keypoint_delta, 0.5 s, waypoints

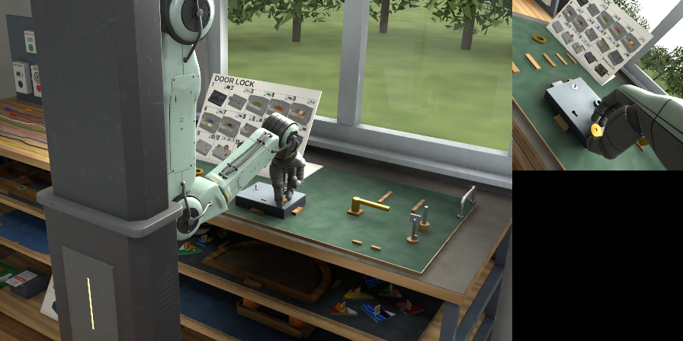R 79 669 1491, 0 100 0, 30 0 95, 30, tips 19 31 148, 31 80 150, 8 81 150, -13 48 80. Base. Camera 735, 0 37 93, 100 -1 0

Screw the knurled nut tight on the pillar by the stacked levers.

R500500500537501506465501492t500499500i500500500m500500500r500500500 B500500500
